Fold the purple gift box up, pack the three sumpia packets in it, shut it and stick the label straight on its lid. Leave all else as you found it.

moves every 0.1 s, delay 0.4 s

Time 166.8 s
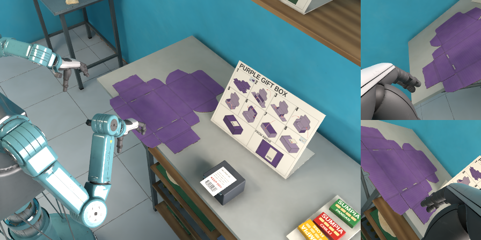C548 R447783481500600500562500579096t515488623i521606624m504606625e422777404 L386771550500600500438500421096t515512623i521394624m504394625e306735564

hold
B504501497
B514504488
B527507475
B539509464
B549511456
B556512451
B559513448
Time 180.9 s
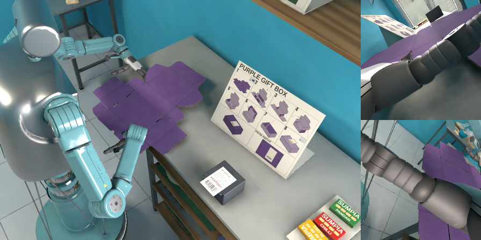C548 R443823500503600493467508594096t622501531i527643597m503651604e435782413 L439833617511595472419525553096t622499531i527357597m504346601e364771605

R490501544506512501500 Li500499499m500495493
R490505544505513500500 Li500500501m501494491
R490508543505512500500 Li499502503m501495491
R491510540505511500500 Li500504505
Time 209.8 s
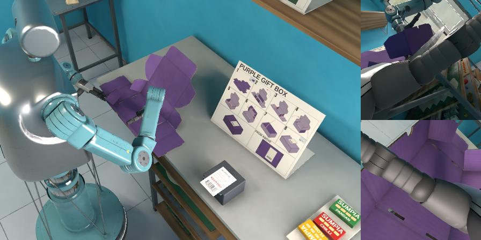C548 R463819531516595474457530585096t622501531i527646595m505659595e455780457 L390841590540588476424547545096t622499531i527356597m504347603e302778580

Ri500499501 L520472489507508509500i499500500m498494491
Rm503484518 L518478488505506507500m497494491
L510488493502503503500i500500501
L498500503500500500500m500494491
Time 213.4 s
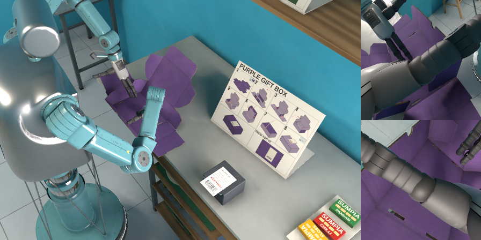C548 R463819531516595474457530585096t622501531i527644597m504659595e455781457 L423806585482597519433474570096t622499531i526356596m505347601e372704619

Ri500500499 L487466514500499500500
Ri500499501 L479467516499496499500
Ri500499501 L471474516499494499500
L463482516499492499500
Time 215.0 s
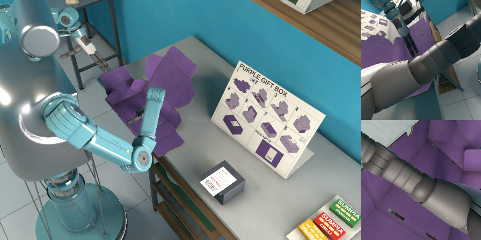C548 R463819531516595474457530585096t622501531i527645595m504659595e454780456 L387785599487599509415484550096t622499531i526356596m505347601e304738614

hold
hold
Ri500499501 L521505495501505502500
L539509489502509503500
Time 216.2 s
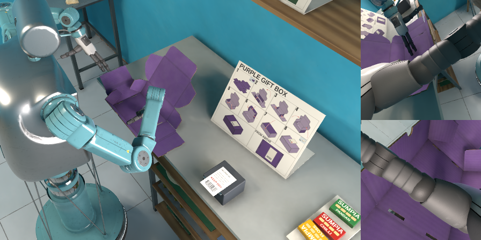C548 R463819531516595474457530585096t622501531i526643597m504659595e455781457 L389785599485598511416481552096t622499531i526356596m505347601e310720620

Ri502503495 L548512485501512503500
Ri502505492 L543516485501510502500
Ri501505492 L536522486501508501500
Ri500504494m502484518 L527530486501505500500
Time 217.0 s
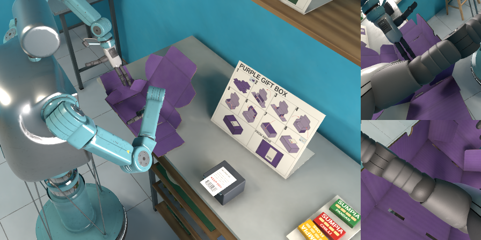C548 R463819531516595474457530585096t622501531i528646593m505659595e455781457 L419797589481596518433474569096t622499531i526356596m505347601e364702622

Rm502484518 L500500501
Rm502484518
hold
L499496502
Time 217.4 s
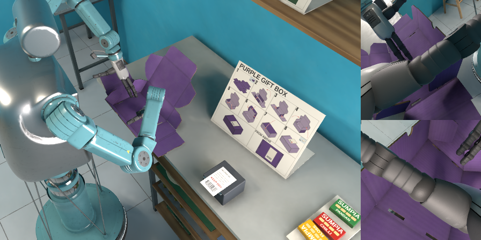C548 R463819531516595474457530585096t622501531i527646594m504659595e455781457 L423806585482596519433474570096t622499531i526356596m505347601e372705620

L494481508
L488467514500499500500
L479466517499497499500
Rm503484518 L469473517498494498500
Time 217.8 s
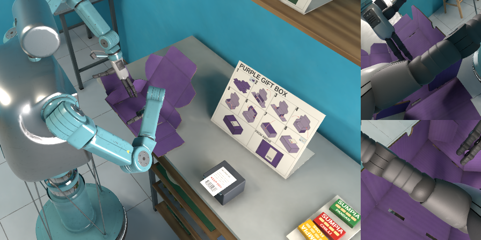C548 R463819531516595474457530585096t622501531i527644596m504659595e455781457 L423806585482597519433474570096t622499531i526356596m505347601e371705620

L460482516498491498500
L455488514498489498500
L459493512498490498500
L465495510498491498500
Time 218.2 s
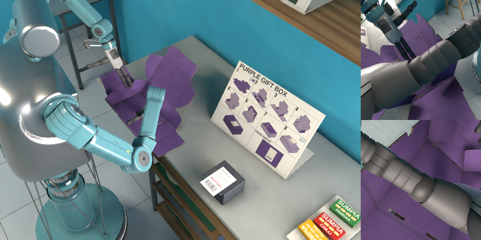C548 R463819531516595474456530585096t622501531i526644596m504659595e455781457 L416794590483597518431476568096t622499531i526356596m505347601e359700623

L468495510498492498500
Rm503484518 L472495508498494498500e438578479
Rm503484518 L476496506498495499500e454578473
L476497508499494500500e465561469
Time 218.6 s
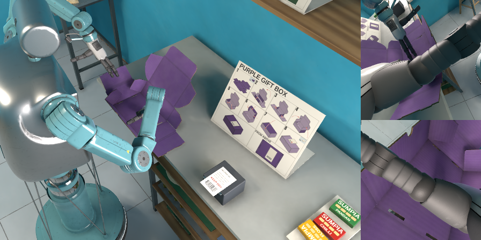C548 R463819531516595474457530585096t622501531i526644596m504659595e455781457 L398789595486598512420481558096t622499531i526356596m505347601e329704624

L475497508499493499500e472544467
L472500507498492497500
L470505504497492495500
L479514495495493491500
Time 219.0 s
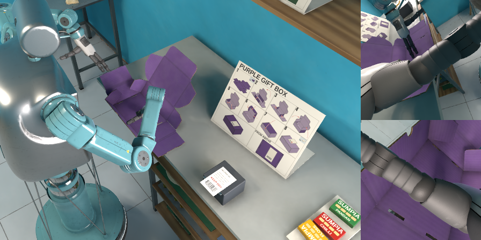C548 R463819531516595474457530585096t622501531i526644596m505659595e455781456 L385786598489599507414487550096t622499531i526356596m505347601e301739611

L491523486494495488500
L500528481494496487500
Rm502484518 L505528480495497487500
L512522484497500490500
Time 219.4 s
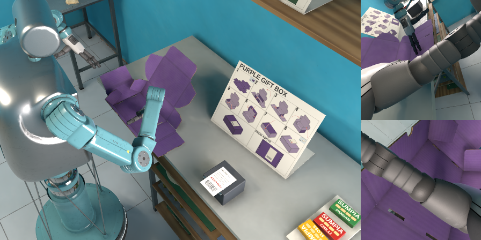C548 R463819531516595474457530585096t622501531i526644596m504659595e455781457 L375787599496600502409495541096t622499531i526356596m505347601e291752597

L520514488499503496500
L530504494502507503500
Rm503484518 L537496498505510508500
L538493500506511509500
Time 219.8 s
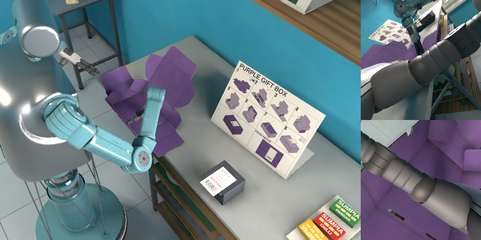C548 R463819531516595474457530585096t622501531i526644596m504659595e455781457 L377799590517598494409518537096t622499531i526356596m505347601e285765574

L536492501506510509500e549493555
Rm503484518 L534492501506509509500e552493546
L532493501506509509500e554497534
L532494501506509509500
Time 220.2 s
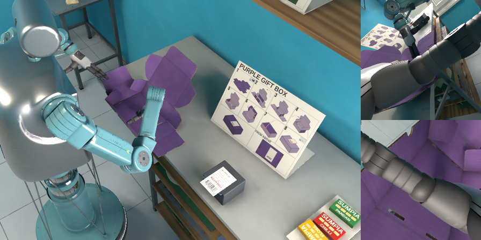C548 R463819531516595474457530585096t622501531i526644596m504659595e455781457 L389799588510600498412510547096t622499531i526356596m505347601e294765588

L535493500506510509500
L539493500507510509500
L537500497506509508500
Rm502484518 L531510494505508506500
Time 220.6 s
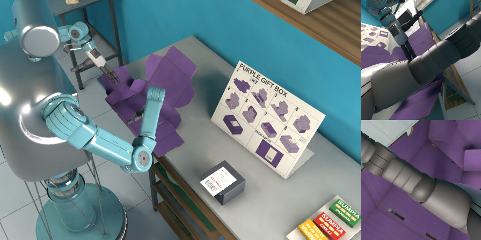C548 R463819531516595474457530585096t622501531i526644596m504659595e455780457 L404796589494600507421491560096t622499531i526356596m505347601e322764610

L523524490503505504500
L516534487
L509526490
Rm502484518 L503511496
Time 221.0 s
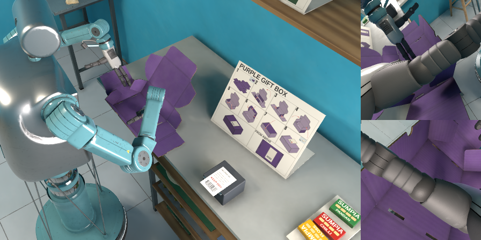C548 R463819531516595474457530585096t622501531i526644596m505659595e455780457 L417796589484597516431477568096t622499531i526356596m505347601e343767612

hold
hold
R495504503497499501500
R492496510502499503500
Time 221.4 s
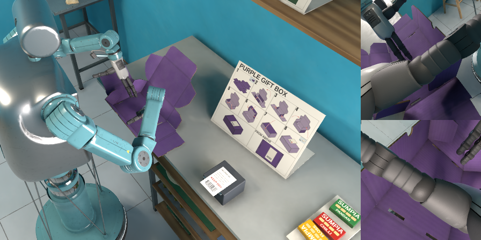C548 R463819531516595474457530585096t622501531i526644596m504659595e455780457 L423806585482596519433474570096t622499531i526356596m505347601e351772608

R493484509501500502500m503484516
R498476500m503491507 L502501498
R510480484m500503496 L509507487
R521491468498500500500m499510490 L517515475
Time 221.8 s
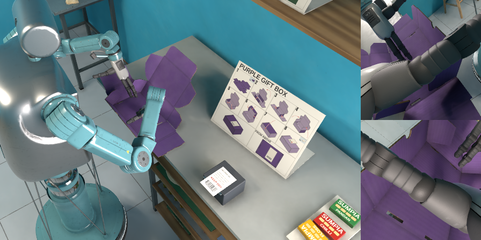C548 R461818533513597479455525586096t622501531i526644596m504650606e454781457 L423806585482597519433474570096t622499531i526356596m505347601e351772607

R528498460499501500500m498510490 L519519472
R529499459499503500500m498506494 L515521478
R529499460499504500500m499503497e502495468 L507521489501500501500
R530500461500505500500 L500521498503500502500
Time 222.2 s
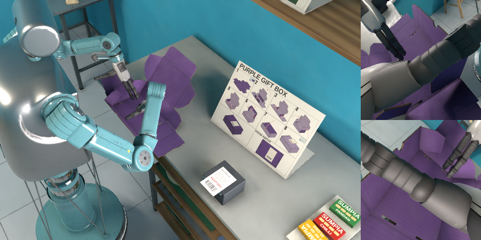C548 R464811529513597478455526586096t622501531i526644596m506644610e456779456 L425809581482597519433474570096t622499531i526356596m505347601e352773606

R532501463500505500500 L495518505506500504500
R534502467499504500500 L492515509507500506500i500500501
R539503474499503500500 L492513508506500506500m498505507
R543503483 Lm498506509
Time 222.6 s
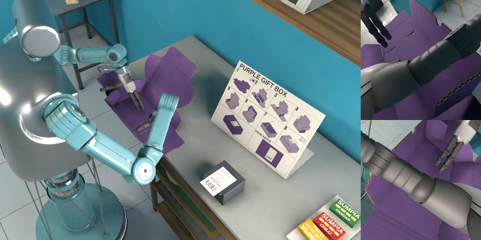C548 R478810510511597477460526588096t622501531i526644596m504653602e459776439 L430818574480596521433471569096t622499531i526356596m505347601e359778600

R543504497 L496510503504500506500i500504505m497507511
R540505510500500500500 Li501503503m496511515
R532507522501500500500 Li502502502m496515519
R522510530502499500500 Lm495515519
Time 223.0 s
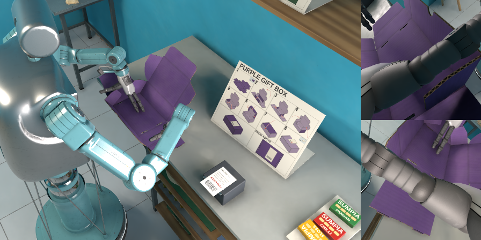C548 R492811499510597476464526590096t622501531i526644596m504653602e461773433 L429820576480595524434469568096t622499531i527354594m505338591e358777600

R508513534503499500500 Li502504504
R495514533503499501500 Li501506505m496515518
R486509520503499501500i501501499 Li499506506m496515518
R481501506i503503497 Li498504505m497515518
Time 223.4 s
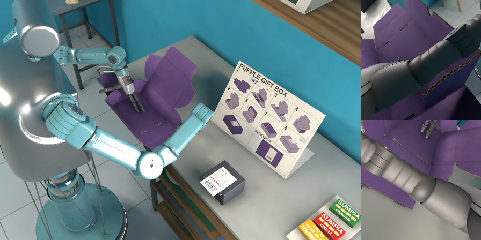C548 R507814504509597477464525590096t622501531i526644596m504653602e466768442 L429820576480595523434470569096t622499531i527355595m504339592e357777601

R478491493500500499500i504502498 Li497502503m498516518
R476485490498500499500 Li496502503m499514517
R473483494497501499500 Li496500501m500511513
R471485501497501499500i500499501 Li497498498m501507509
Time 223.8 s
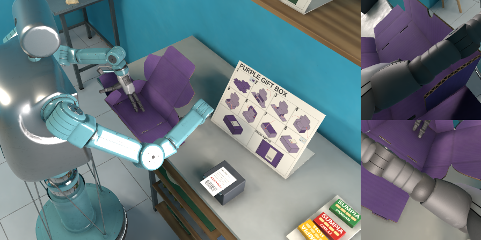C548 R503817515508598481462521590096t622501531i526644596m504653602e466770450 L429820576481596523434471569096t622499531i528359598m503341595e357777601

R470491508497500500500i499498502 Li499496495m502504506
R472496514498500500500i498498502 Li502495493m502502504
R475502520 Li504494492
R480507524i499501499m502502498 Li505495492m501506508
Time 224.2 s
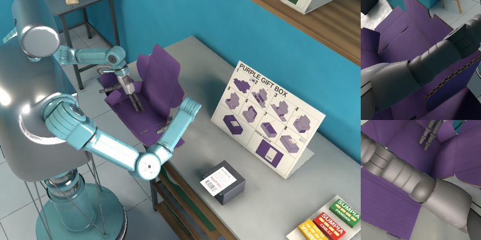C548 R493811512510597478464524590096t622501531i528644596m504653602e464772444 L429819576482596522434471569096t622499531i525358599m504343597e357777601

R487512529i500501499m503506494 Li506495492m500507510
R495514529i501501499m503507493 Li504495492m499509512
R499510519m501506493 Li500498497m498510514
R501502504m499502497 Li497502504m497511515
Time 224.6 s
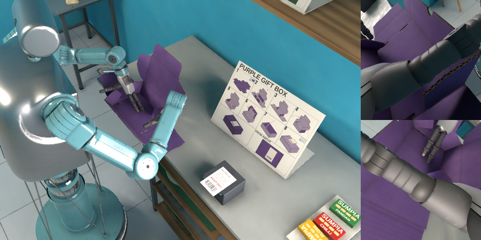C548 R480811519510597476465526590096t622501531i526642598m504651604e460775447 L429820577480595523434470568096t622499531i528353593m506339591e357777601

R504494483500500500500m496502497 Li496506508m496512516
R507488467m493499500 Lm495514517
R514490462m493496504 Li499501501m495515518
R520495465500500501500m496493507 L497510503i499495492m496515518
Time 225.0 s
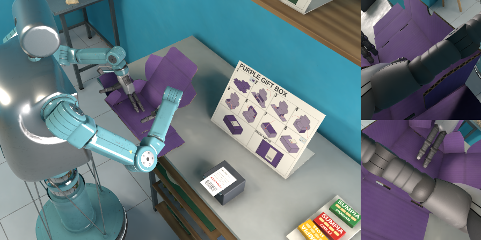C548 R479814527510596476464526590096t622501531i527643597m507658597e460776454 L429820576481595523434470568096t622499531i530350588m505339592e357777601

R520501468501500501500m502496505 Lm498516518
R515505468m504499503 Lm499516518
R503505463m504501500 Li501497495m500516518
R489504458e485500460 Li501500500
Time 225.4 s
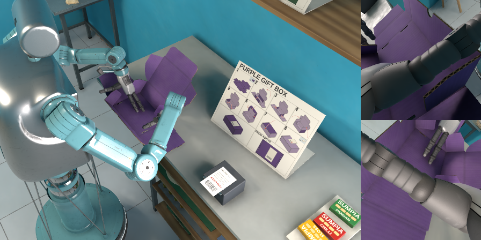C548 R483810514510597476464526590096t622501531i527643597m500656598e461775444 L429820576481595523434470569096t622499531i527356597m503340594e357777601

R480503455499500500500m501500500 Li501501501m500516518
R476502456498500500500m501504495 Li500501501
R470502460m500504495 Lm499516518
R464502465m500502497 Li501496495
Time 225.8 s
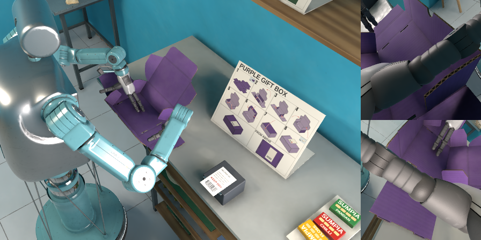C548 R486812496510597478464524590096t622501531i527643597m504652604e458773427 L429820576481596523434471569096t622499531i527353593m505341594e357777601

R461503472500500501500 Li501495492m498516518
R461505480502500501500e474488469 Li501495492m497516518
R465510497505500503500m500503496 Li500498497
R472515514507500504500 Li500500501m496516518
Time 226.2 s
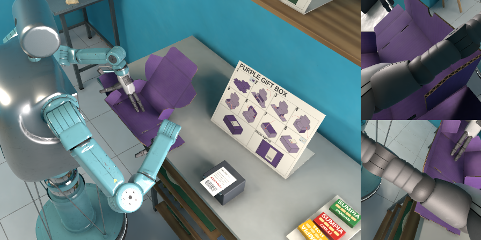C548 R473812478510597476464526590096t622501531i527643597m504654602e449768407 L429820576481596523434471569096t622499531i527355596m505341594e357777601

R486513523507500504500 Li500501502
R499507524506500503500 Li500503503m497516518
R513499522 Li500503504m498516518
R521493521 Li500501500
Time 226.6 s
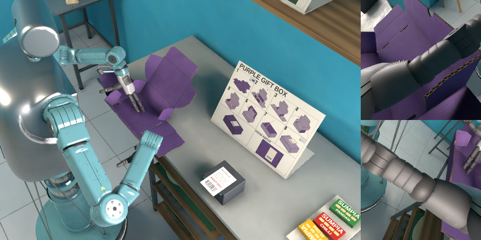C548 R459815475508598481464520591096t622501531i527643597m504653603e441766398 L429820576481596523434470569096t622499531i527353592m504341594e357777601

R521490525m500506491 Li500495493m499516518
R516491529m498506491 Li500495492
R508495533501501500500m495506491 Li500495492m500516518
R500500534m494506491 Li500498497
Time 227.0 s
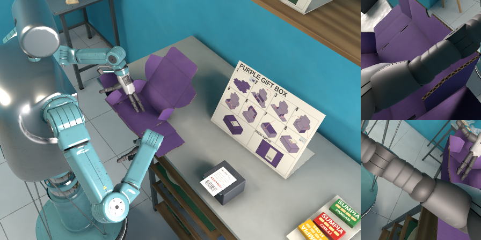C548 R460817485505599488463513592096t622501531i527643597m505653603e440772404 L429820576481596523434470569096t622499531i527356597m504341594e357777601

R491504532m495506491 Li500500501
R484508528m498506491 Li500501502m499516518
R477510521i500501498m502502496 Li500503503m498516518
R473511514i501502498m504497505 Li500503504
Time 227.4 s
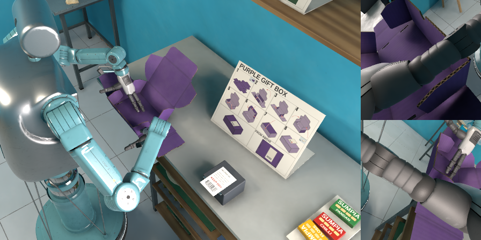C548 R465814497505599488463513592096t622501531i527643597m503655600e447776416 L429820576481596523434470569096t622499531i527353592m505341594e357777601

R481508507i501502497m504493509 Li500501500m497516518
R497502502i502502498m502494508 Li501495493
R517495494i502500499m501497503e505496498 Li501495492m497516518
R532491485i502499501m500503496e510490493 Li502495492
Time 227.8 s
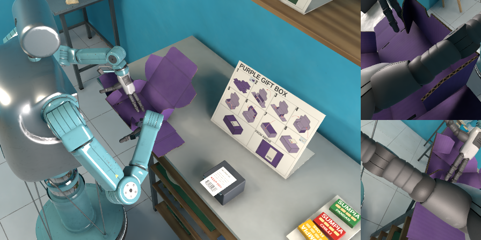C548 R455818508505599488464513592096t622501531i526644596m502660594e445783426 L429820576481596523434471569096t622499531i527356597m505341594e357777601

R534492475i501497504e510486483 Li501498497m497516518
R527496468i500498502m500504495e505485475 Li500500501
R515500461501501501500i499499501m500502497e494484464 Li499502502m497516518
R503503457504503501500e483482455 Li499503504
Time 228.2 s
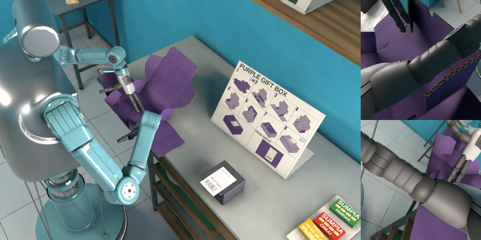C548 R460817506505599489463512592096t622501531i528644595m504652604e447781425 L429820576481596523434470569096t622499531i527353592m504341594e357777601

R492507458507505502500i499501499e472481452 Li499503504
R486512463509506503500e465482456
R485518474512505504500m500503496 Lm498516518
R485524483514505504500 Li500502501m499516518
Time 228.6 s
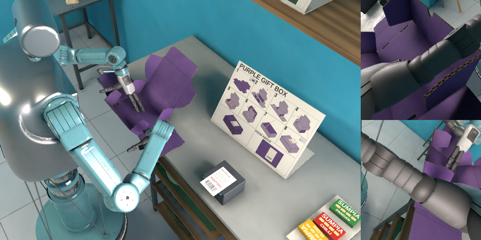C548 R467816490503600492465509593096t622501531i527643597m504653603e445774410 L429820576481596523434471569096t622499531i527354594m504341594e357777601

R486528489515505504500 Li501500500
R487530492516504504500 Li501500499m500516518
R489533496517504504500 Li500501501
R492535501517504504500 Li500502501
